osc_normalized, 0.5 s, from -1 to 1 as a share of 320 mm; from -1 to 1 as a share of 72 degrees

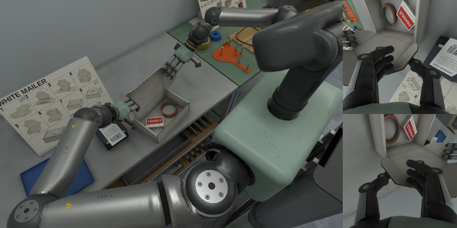R 560 -167 186, 19 64 -75, -22 77 60, 32, tips 0 -27 146, 23 23 147, 0 23 147, -23 24 147. L 543 109 185, 25 -61 -75, 13 79 -60, 28, tips 0 24 145, 23 -21 146, 0 -22 146, -23 -22 147. Base. Camera 37 375 961, 39 -40 -83, -73 -68 -2

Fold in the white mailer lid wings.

[-0.027, 0.125, 0.005, 0.074, 0.168, -0.481, 0.54, 0.000, 0.003, -0.003, 0.000, 0.000, 0.000, 0.000, 0.000, 0.000, 0.000, 0.000, 0.000, -0.014, -0.126, 0.004, -0.095, 0.159, 0.483, 0.57, 0.000, 0.002, 0.000, 0.000, -0.003, 0.000, 0.000, 0.000, 0.000, 0.000, 0.000, 0.000, 0.000, 0.000, 0.000]
